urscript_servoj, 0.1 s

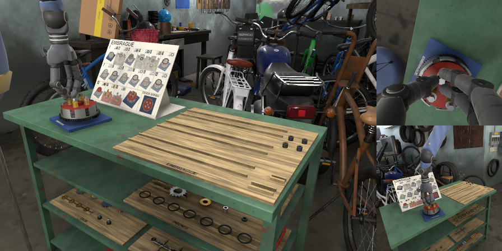R joints 114 -15 -146 90 -27 22 -156, 732 184 111, 1 0 -100, 99 -13 1, 0, tips 0 -11 177, 15 8 178, -15 11 178. Torso joints 785. Base. Camera -170 -511 403, 90 24 -37, 25 -97 0
servoj([1.9851, -0.2670, -2.5486, 1.5721, -0.4785, 0.3862, -2.7237])
rq_move(255)
set_thumb([0.000, -0.011, 0.177])
set_index([0.015, 0.008, 0.178])
set_middle([-0.015, 0.011, 0.178])
set_torso([0.785])
set_base([0.000, 0.000, 0.0000])

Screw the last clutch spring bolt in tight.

servoj([1.9410, -0.2176, -2.4689, 1.5587, -0.5941, 0.3604, -2.4427])
set_thumb([0.000, -0.006, 0.174])
set_index([0.015, 0.006, 0.177])
set_middle([-0.015, 0.008, 0.177])
set_torso([0.784])
set_base([0.000, 0.000, 0.0002])
